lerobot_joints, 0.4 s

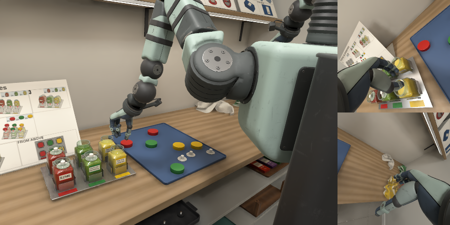R joints 153 25 62 115 66 -15 -3, 463 -103 395, 0 0 -100, 100 0 0, 81, tips 13 -10 103, 18 89 104, 3 90 105, -11 90 102. L joints 136 14 -30 138 8 35 32, 327 438 127, -1 0 -100, -54 -84 1, 24, tips 13 -21 104, 20 -58 106, 5 -58 105, -9 -34 55. Torso joints 771. Base. Camera -428 333 485, 94 -6 -33, -4 -100 7
{"right_j1.pos": 153.2, "right_j2.pos": 25.0, "right_j3.pos": 62.0, "right_j4.pos": 114.8, "right_j5.pos": 65.6, "right_j6.pos": -14.8, "right_j7.pos": -2.9, "right_grip.pos": 100, "right_thumb_x.pos": 12.5, "right_thumb_y.pos": -10.3, "right_thumb_z.pos": 103.3, "right_index_x.pos": 17.8, "right_index_y.pos": 89.0, "right_index_z.pos": 104.3, "right_middle_x.pos": 3.3, "right_middle_y.pos": 89.6, "right_middle_z.pos": 105.3, "right_ring_x.pos": -10.6, "right_ring_y.pos": 89.9, "right_ring_z.pos": 102.2, "left_j1.pos": 136.4, "left_j2.pos": 13.5, "left_j3.pos": -30.0, "left_j4.pos": 138.5, "left_j5.pos": 7.6, "left_j6.pos": 34.6, "left_j7.pos": 32.1, "left_grip.pos": 30, "left_thumb_x.pos": 12.6, "left_thumb_y.pos": -21.1, "left_thumb_z.pos": 104.5, "left_index_x.pos": 20.4, "left_index_y.pos": -57.8, "left_index_z.pos": 105.7, "left_middle_x.pos": 5.5, "left_middle_y.pos": -57.6, "left_middle_z.pos": 104.9, "left_ring_x.pos": -8.6, "left_ring_y.pos": -34.0, "left_ring_z.pos": 54.6, "t1.pos": 771.0, "forward.pos": 0.0, "left.pos": 0.0, "turn_left.pos": 0.0}

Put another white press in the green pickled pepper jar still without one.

{"right_j1.pos": 153.3, "right_j2.pos": 25.1, "right_j3.pos": 62.1, "right_j4.pos": 114.9, "right_j5.pos": 65.7, "right_j6.pos": -14.8, "right_j7.pos": -2.9, "right_grip.pos": 100, "right_thumb_x.pos": 12.5, "right_thumb_y.pos": -10.3, "right_thumb_z.pos": 103.3, "right_index_x.pos": 17.8, "right_index_y.pos": 89.0, "right_index_z.pos": 104.3, "right_middle_x.pos": 3.3, "right_middle_y.pos": 89.6, "right_middle_z.pos": 105.3, "right_ring_x.pos": -10.6, "right_ring_y.pos": 89.9, "right_ring_z.pos": 102.2, "left_j1.pos": 129.2, "left_j2.pos": -8.2, "left_j3.pos": -10.1, "left_j4.pos": 137.8, "left_j5.pos": 19.3, "left_j6.pos": 28.0, "left_j7.pos": 62.1, "left_grip.pos": 30, "left_thumb_x.pos": 12.6, "left_thumb_y.pos": -21.4, "left_thumb_z.pos": 104.5, "left_index_x.pos": 20.3, "left_index_y.pos": -57.8, "left_index_z.pos": 105.7, "left_middle_x.pos": 5.5, "left_middle_y.pos": -57.7, "left_middle_z.pos": 104.9, "left_ring_x.pos": -8.6, "left_ring_y.pos": -34.3, "left_ring_z.pos": 54.9, "t1.pos": 771.0, "forward.pos": 0.0, "left.pos": 0.0, "turn_left.pos": 0.0}
